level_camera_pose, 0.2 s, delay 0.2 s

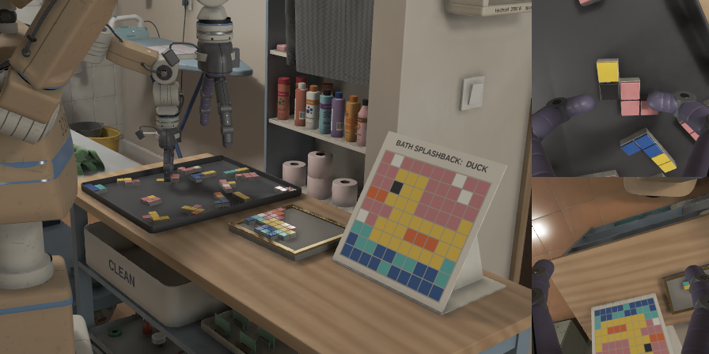R -81 330 1250, 0 100 0, -32 0 95, 126, tips 0 -74 146, 0 74 147. L -257 669 1996, 0 100 0, -4 0 100, 47, tips 0 32 130, 0 -31 131. Base. Camera 688, 0 32 95, 100 -1 0
R480583562500600500468500595126t500500500i500500500 L436667749500600500496500600047t500500500i500500500 B500500500

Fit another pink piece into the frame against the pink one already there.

L436669749500600500497500600039t500496500i500504500
